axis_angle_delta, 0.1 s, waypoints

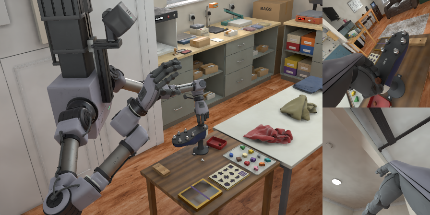R 429 -272 830, 91 39 9, 0 -23 97, 96, tips 15 -12 123, 26 105 124, 5 106 125, -16 106 122, -40 102 103. L 488 537 190, 1 0 -100, -26 97 0, 24, tips 16 -27 124, 22 -66 126, 5 -66 125, -11 -40 66, -27 -38 59. Base. Camera 514 -1243 1232, -13 88 -46, 99 11 -7

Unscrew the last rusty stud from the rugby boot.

right position: 0.0 0.0 0.0; rotation: 0.93 0.34 -0.13 0.1; index: 0.0 0.0 0.0; ring: 0.0 0.0 0.0
left position: -0.1 -0.2 0.1; rotation: -0.03 0.33 -0.94 2.5; gripper: 2.5; thumb: 0.0 0.0 0.0; index: 0.1 -0.1 0.0; middle: 0.0 -0.1 0.0; ring: 0.0 0.0 -0.1; little: 0.0 0.0 -0.1
base: 0.0 0.0 0.0
